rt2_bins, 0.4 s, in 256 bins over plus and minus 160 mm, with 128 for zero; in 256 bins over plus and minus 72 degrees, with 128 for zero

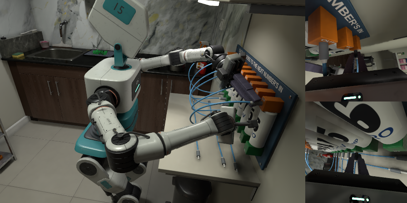R 587 -168 120, 42 75 -52, -1 -56 -83, 13. L 585 -282 303, 43 -83 -35, 0 -39 92, 13. Base. Camera 327 -859 582, -10 87 -48, 99 14 4

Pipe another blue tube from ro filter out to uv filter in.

0 136 127 128 128 127 127 242 124 133 133 128 129 127 242 128 128 128
